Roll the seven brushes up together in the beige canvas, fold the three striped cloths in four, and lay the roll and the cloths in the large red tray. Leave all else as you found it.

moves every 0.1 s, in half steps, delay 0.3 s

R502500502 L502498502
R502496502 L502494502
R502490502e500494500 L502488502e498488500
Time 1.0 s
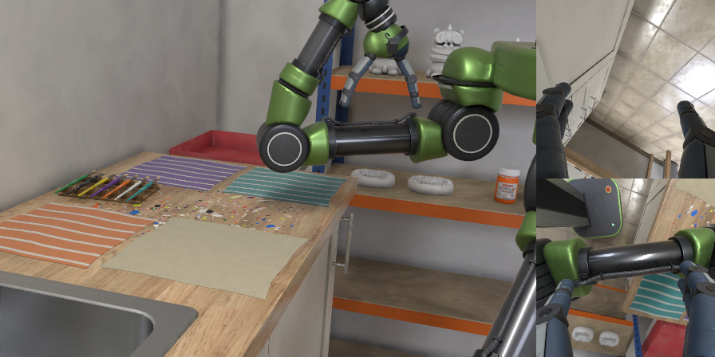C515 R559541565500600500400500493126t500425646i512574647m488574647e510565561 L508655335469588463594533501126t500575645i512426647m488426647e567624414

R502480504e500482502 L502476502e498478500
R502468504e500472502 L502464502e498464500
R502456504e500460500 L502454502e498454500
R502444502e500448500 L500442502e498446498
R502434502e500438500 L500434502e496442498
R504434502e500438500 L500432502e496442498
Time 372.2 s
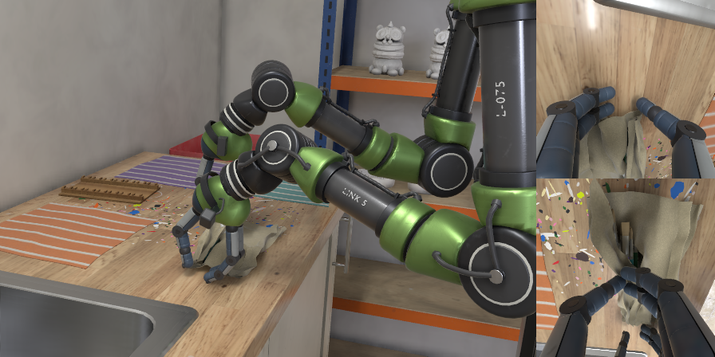C515 R482585518495600502599505485000t500492645i512502646m488504647e581565527 L477597476473596508408472529026t500522645i512479647m488479647e571563409

L544474525492500476500
L556484534493500478500
L559490538495500478500
L557494542495500480500
L551500543495500480500
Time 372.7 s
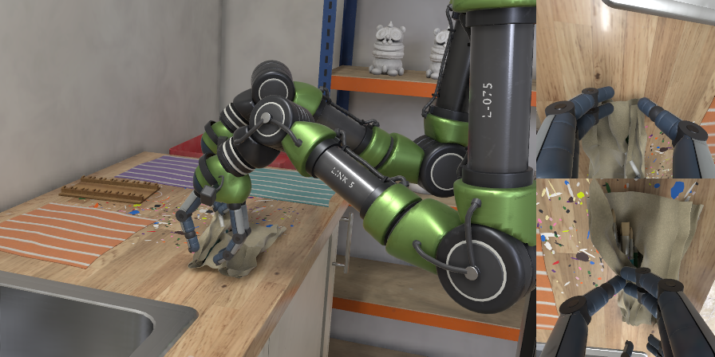C515 R482585518495600502599505485000t500492645i512502646m488504647e581565527 L480590478483598505406482529029t500524645i512478647m488478647e566564413

L540512535495500484500
L528522526
L517526517498500494500
L509522511500500496500
L504514506
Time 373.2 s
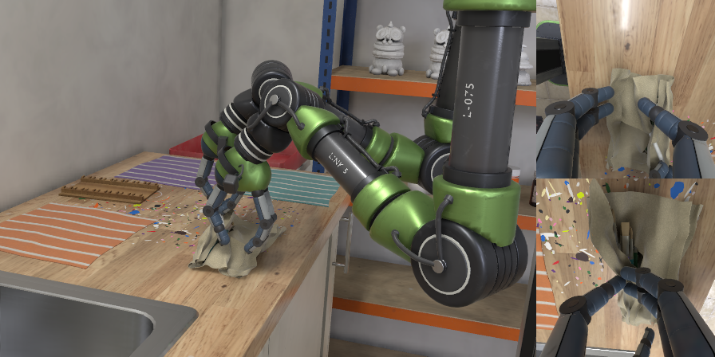C515 R482585518495600502599505485000t500492645i512502646m488504647e581565527 L491589486497600501405497530029t500524645i512478647m488478647e560565418

hold
L502502500
hold
hold
hold
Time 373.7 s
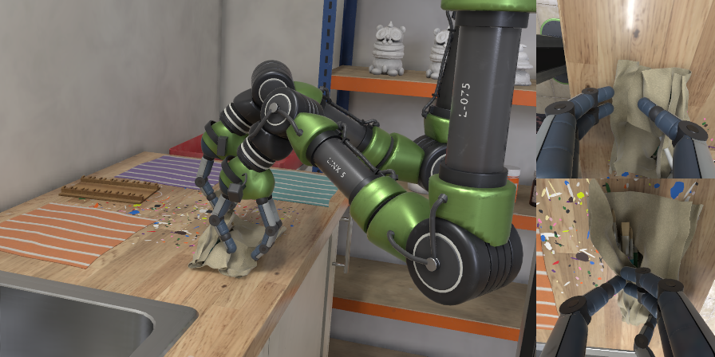C515 R482585518495600502599505485000t500492645i512502646m488504647e581565527 L494594489501600500404501530029t500524645i512478647m488478647e559565418

hold
hold
hold
hold
hold
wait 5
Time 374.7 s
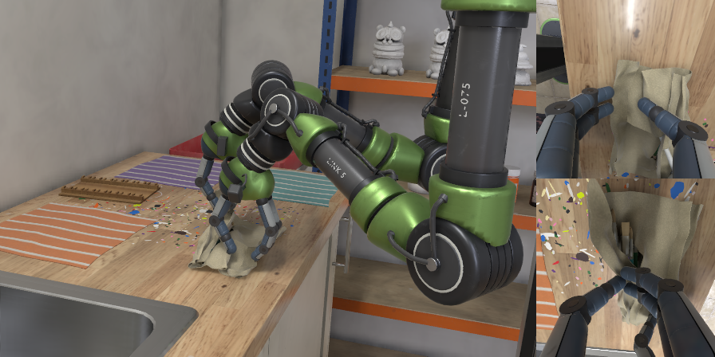C515 R482585518495600502599505485000t500492645i512502646m488504647e581565527 L494594489501600500404501530029t500524645i512478647m488478647e559565418

hold
hold
hold
hold
hold
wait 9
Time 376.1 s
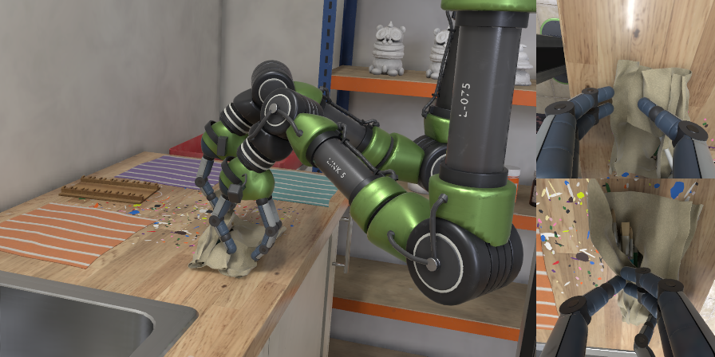C515 R482585518495600502599505485000t500492645i512502646m488504647e581565527 L494594489501600500404501530029t500524645i512478647m488478647e559565418

hold
hold
hold
hold
hold
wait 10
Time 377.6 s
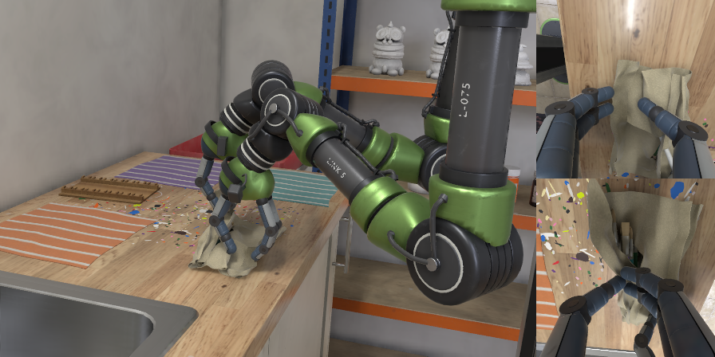C515 R482585518495600502599505485000t500492645i512502646m488504647e581565527 L494594489501600500404501530029t500524645i512478647m488478647e559565418

hold
hold
hold
hold
hold
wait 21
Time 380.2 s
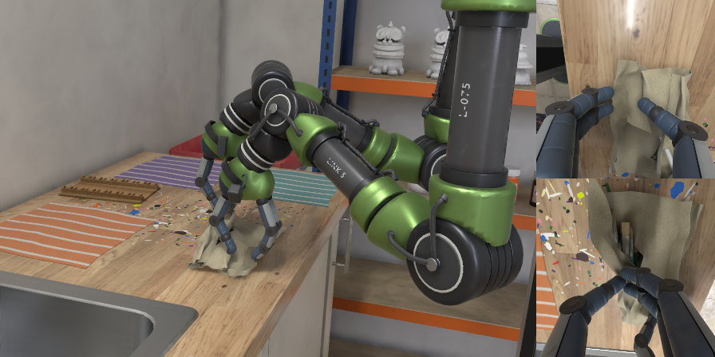C515 R482585518495600502599505485000t500492645i512502646m488504647e581565527 L494594489501600500404501530029t500524645i512478647m488478647e559565418

hold
hold
hold
hold
hold
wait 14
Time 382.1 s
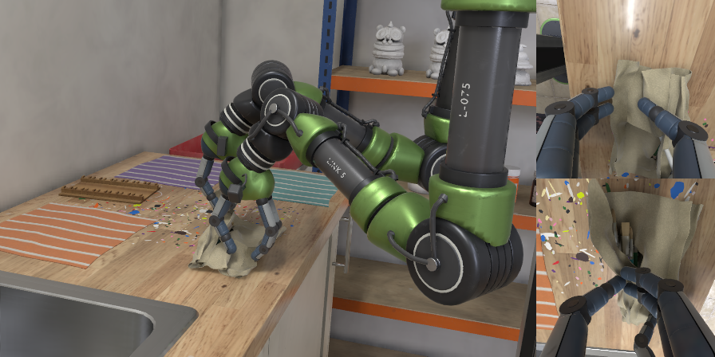C515 R482585518495600502599505485000t500492645i512502646m488504647e581565527 L494594489501600500404501530029t500524645i512478647m488478647e559565418

hold
hold
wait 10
L498498494
L491500487
L485500479
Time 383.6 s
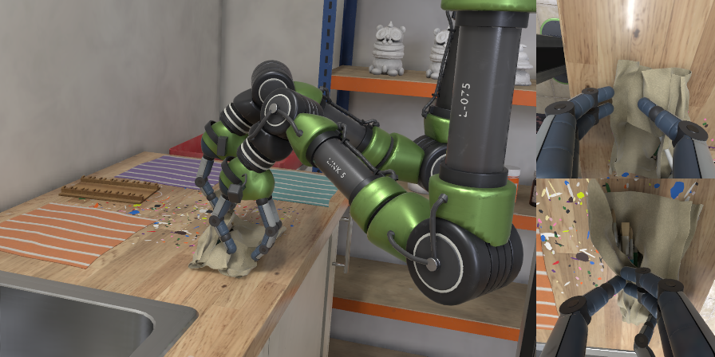C515 R482585518495600502599505485000t500492645i512502646m488504647e581565527 L494594489501600500404501530029t500524645i512478647m488478647e559565418

L480502475
L483508479
L487516483498502500500
L493522488
L498524494
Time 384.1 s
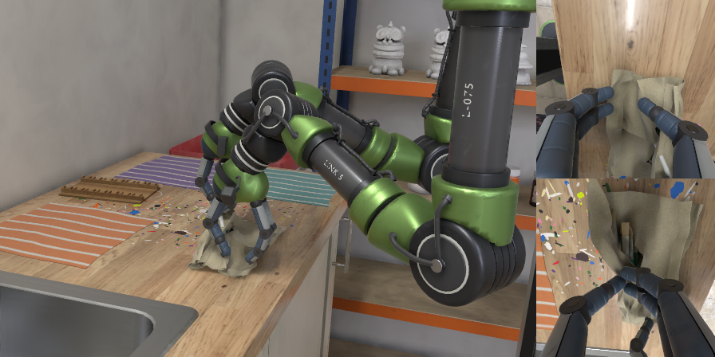C515 R482585518495600502599505485000t500492645i512502646m488504647e581565527 L491594486502600500405502530029t500524645i512478647m488478647e560565418

L500520498500500500500
L502514500
L502508500
hold
hold
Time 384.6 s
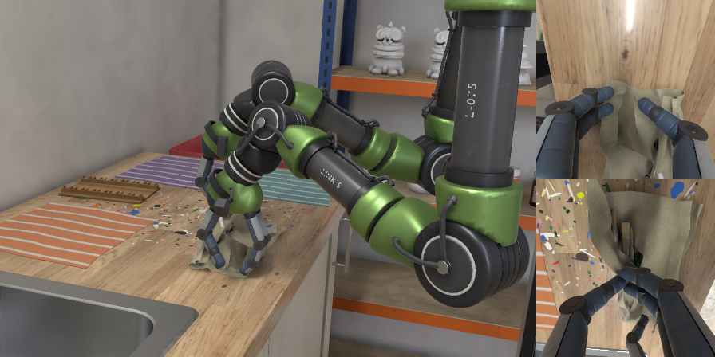C515 R482585518495600502599505485000t500492645i512502646m488504647e581565527 L490598484502600499405502530029t500524645i512478647m488478647e561565417

Lt500500501
hold
Lt500496501i500505500m500505500
Lt500495500
Lt500495500i500505500m500505500
L504504498t500495500i500505500m500505500
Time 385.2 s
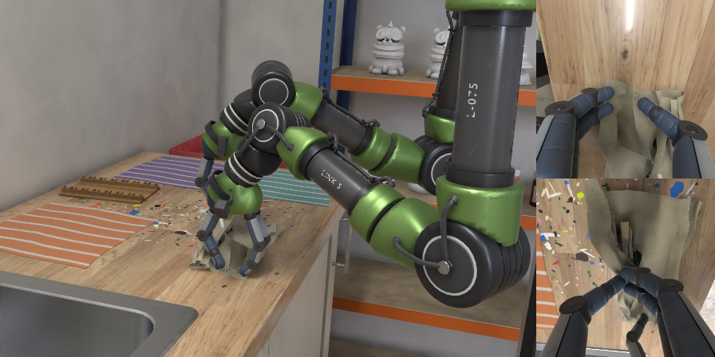C515 R483585518495600502599505485000t500492645i512502646m488504647e581565527 L490599484501600499405502530028t500523645i512478647m488478647e561565417

Lt500495500i500505500m500505500
Lt500495500i500505500m500505500
Lt500495500i500505500m500505500
Lt500495500i500505500m500505500
Lt500495500i500505500m500505500
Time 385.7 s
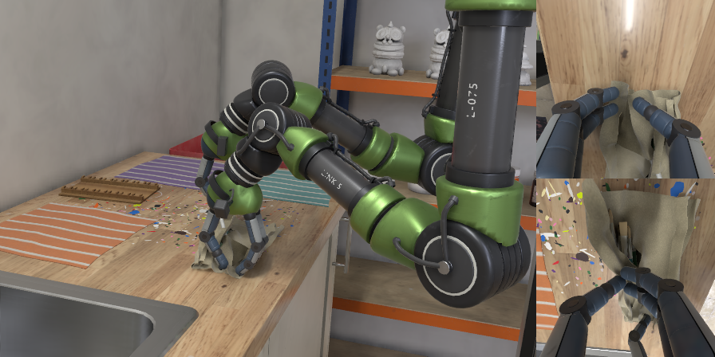C515 R482585518495600502599505485000t500492645i512502646m488504647e581565527 L490599484501600499405501530015t500516645i512485646m488485647e561565417

Lt500495500i500505500m500505500
Lt500495500i500505500m500505500
Lt500495500i500505500m500505500
Lt500495500i500505500m500506500
Lt500494500i500506500m500506500
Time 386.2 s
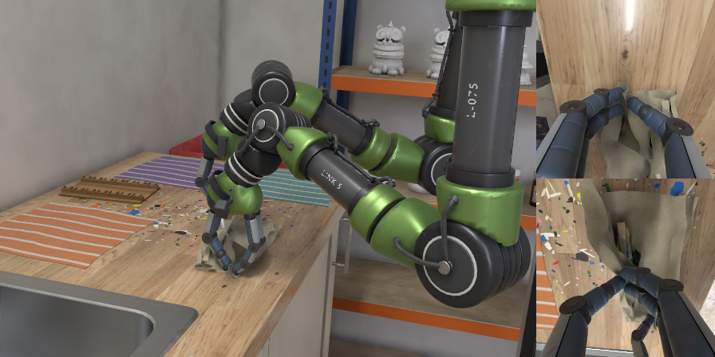C515 R483585518495600502599505485000t500492645i512502646m488504647e581565527 L490599484502600499405502530001t500510645i512491647m488491647e561565417

Lt500499499i500507499m500506499
Lt500495498i500504498m500505498
Lt500491496i500507497m500508497
Lt500487495i500509496m500509496
hold
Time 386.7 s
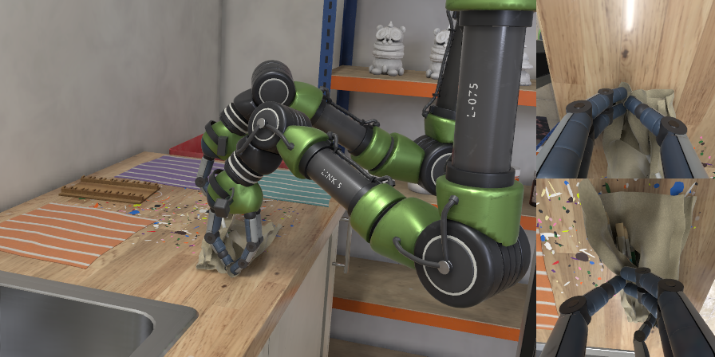C515 R483585518495600502599505485000t500492645i512502646m488504647e581564527 L490598484502600499405502530000t500507647i512494648m488495648e561565417

hold
hold
hold
L504502498t500484492i500513494m500513494
L504500498t500479488i500517492m500518491
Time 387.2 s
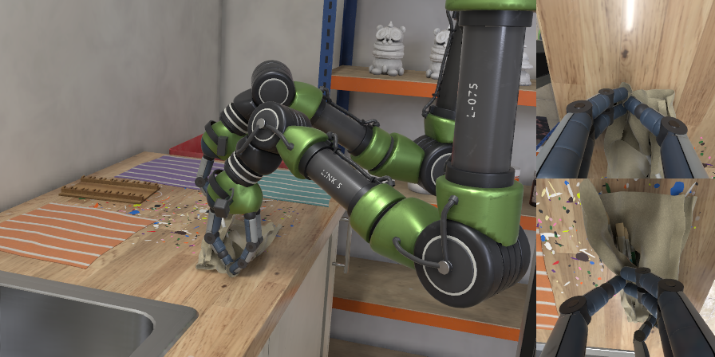C515 R482585518495600502599505485000t500492645i512502646m488504647e581565527 L490598484502600499405502530000t500507646i512495647m488495648e561565417

L506496496t500478488
L506492496i500516492
L506490496
L504490496
L504492498
hold
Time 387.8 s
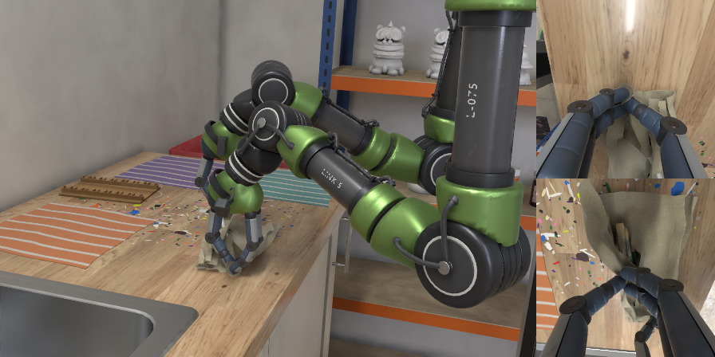C515 R482585518495600502599505485000t500492645i512502646m488504647e581565527 L490598484502600499405502530000t500505646i512496647m488497647e561565417

hold
hold
hold
hold
hold
